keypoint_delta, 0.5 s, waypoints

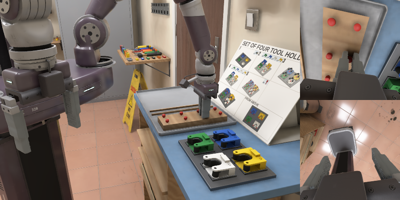R -190 215 409, 0 100 0, -59 0 -81, 94. L 185 402 865, 1 100 0, 24 0 -97, 11. Base. Camera 444, -2 37 93, 100 4 0

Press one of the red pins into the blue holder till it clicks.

R500500500500500500500500500 L501447485498501510504501488 B500500500
